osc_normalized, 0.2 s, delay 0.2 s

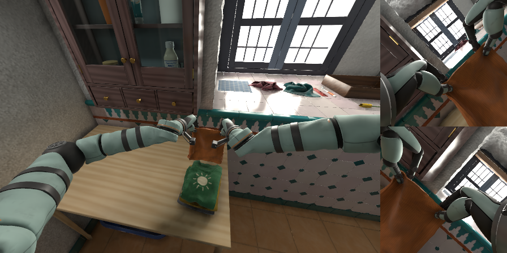R 607 -34 1075, 50 18 -85, 85 9 52, 3, tips 13 28 105, 18 43 106, 3 44 108. L 615 80 1073, 47 -24 -85, -83 21 -52, 3, tips 14 -28 105, 18 -44 106, 4 -43 106. Base. Head 10 33. Camera 114 16 1457, 79 14 -60, 17 -98 -1

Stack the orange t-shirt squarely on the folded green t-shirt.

[0.010, -0.002, -0.071, 0.007, -0.031, -0.001, 1.00, 0.000, 0.000, 0.000, 0.000, 0.000, 0.000, 0.000, 0.000, 0.000, 0.009, -0.004, -0.075, -0.017, -0.026, 0.000, 1.00, 0.000, 0.000, 0.000, 0.000, 0.000, 0.000, 0.000, 0.000, 0.000, 0.000, 0.000, 0.000, 0.000, 0.000]
